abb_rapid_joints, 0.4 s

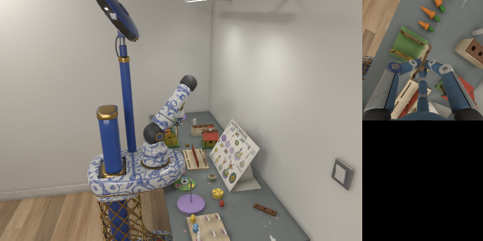R joints -27 46 50 99 -40 36 92, 277 506 169, -4 33 -94, 100 1 -4, 3, tips 0 -12 146, 4 5 146, -8 5 144. Torso joints 591. Base. Camera -54 -1261 953, 19 90 -39, 98 -20 -1
MoveAbsJ [-26.8,45.8,49.6,99.4,-39.9,35.6,91.8], vmax, fine, tool0;
g_MoveTo 2.5;
Set_thumb [0.0,-12.3,146.2];
Set_index [4.4,4.7,145.8];
Set_middle [-7.5,5.0,144.3];
Set_torso [590.7];
Set_base [0.0,0.0,0.0];

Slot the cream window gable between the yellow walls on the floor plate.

MoveAbsJ [-27.2,48.1,50.9,97.2,-38.9,36.4,90.1], vmax, fine, tool0;
g_MoveTo 0.0;
Set_thumb [0.0,-1.8,140.7];
Set_index [-5.2,-4.3,138.7];
Set_middle [1.8,-0.9,138.7];
Set_base [-0.1,0.1,0.0];
